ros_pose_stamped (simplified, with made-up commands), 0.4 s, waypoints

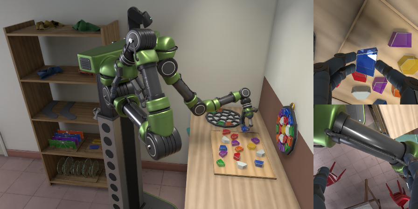R 232 -343 1447, 0 0 -100, 100 0 0, 126, tips 0 -75 146, 12 74 147, -12 74 147. L 525 575 893, 0 -1 -100, 76 -65 0, 30, tips 0 24 145, 12 -23 146, -12 -23 147. Base. Camera 754 -1014 1855, -45 76 -46, 87 50 -2
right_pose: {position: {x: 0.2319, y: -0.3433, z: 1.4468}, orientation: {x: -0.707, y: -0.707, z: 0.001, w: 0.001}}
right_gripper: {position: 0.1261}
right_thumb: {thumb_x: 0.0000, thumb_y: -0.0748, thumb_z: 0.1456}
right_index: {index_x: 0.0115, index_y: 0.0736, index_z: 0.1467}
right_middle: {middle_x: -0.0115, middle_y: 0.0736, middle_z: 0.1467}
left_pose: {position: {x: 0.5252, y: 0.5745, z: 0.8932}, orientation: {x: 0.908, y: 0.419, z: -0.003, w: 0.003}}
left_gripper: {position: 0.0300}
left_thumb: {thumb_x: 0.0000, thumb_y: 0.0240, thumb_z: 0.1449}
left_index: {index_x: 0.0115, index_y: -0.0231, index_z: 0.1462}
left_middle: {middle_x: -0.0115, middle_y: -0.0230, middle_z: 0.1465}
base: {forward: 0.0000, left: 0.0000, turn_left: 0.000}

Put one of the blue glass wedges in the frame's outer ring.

right_pose: {position: {x: 0.2319, y: -0.3430, z: 1.4469}, orientation: {x: -0.707, y: -0.707, z: 0.001, w: 0.001}}
left_pose: {position: {x: 0.4587, y: 0.7188, z: 0.8837}, orientation: {x: 0.778, y: 0.628, z: 0.001, w: 0.001}}
left_gripper: {position: 0.0152}
left_thumb: {thumb_x: 0.0000, thumb_y: 0.0152, thumb_z: 0.1425}
left_index: {index_x: 0.0115, index_y: -0.0153, index_z: 0.1442}
left_middle: {middle_x: -0.0115, middle_y: -0.0164, middle_z: 0.1448}
